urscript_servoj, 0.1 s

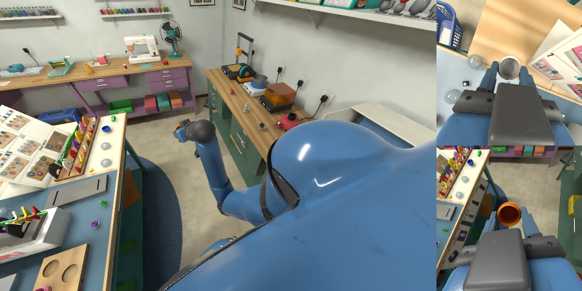R joints 3 18 141 2 -105 -1, 555 -229 1084, 81 0 -58, 0 -100 0, 49. L joints 62 54 52 -10 -79 20, 390 880 940, 6 47 -88, 99 -13 0, 48. Torso joints 602. Base. Head -40 49. Camera 91 -50 1525, 51 -43 -75, -64 -77 0
servoj([0.0441, 0.3078, 2.4666, 0.0346, -1.8243, -0.0172]) # right
rq_move(123) # right
servoj([1.0837, 0.9477, 0.9034, -0.1699, -1.3807, 0.3461]) # left
rq_move(124) # left
set_torso([0.602])
set_base([0.000, 0.000, 0.0000])
set_head([-0.6991, 0.8493])

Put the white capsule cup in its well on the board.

servoj([0.0436, 0.3003, 2.4640, 0.0342, -1.8136, -0.0173]) # right
rq_move(128) # right
servoj([1.0832, 0.9464, 0.8953, -0.1701, -1.3718, 0.3484]) # left
rq_move(127) # left
set_torso([0.626])
set_base([0.000, 0.000, -0.0002])
